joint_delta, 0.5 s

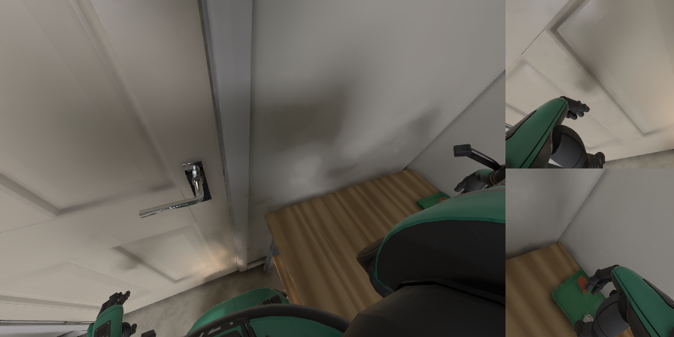R joints 17 19 78 106 -5 -87 -10, 165 -731 916, -4 -6 -100, 28 -96 4, 50, tips 15 14 124, 24 79 125, 6 79 125, -10 40 66, -22 39 59. L joints -45 22 -4 114 -37 -27 67, 254 292 646, 17 5 -98, -95 -26 -18, 77, tips 15 -13 124, 21 -106 124, 4 -106 126, -13 -107 121, -21 -38 54. Torso joints 276. Base. Head -20 42. Camera 117 -29 1330, 63 -25 -74, -34 -94 3

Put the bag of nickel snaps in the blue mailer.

R426556611369574569387501t500500500i500500500m500500500r500500500l500500500 L501500500500501500500501t500499500i499500500m499500500r500500501l500500500 B500500500
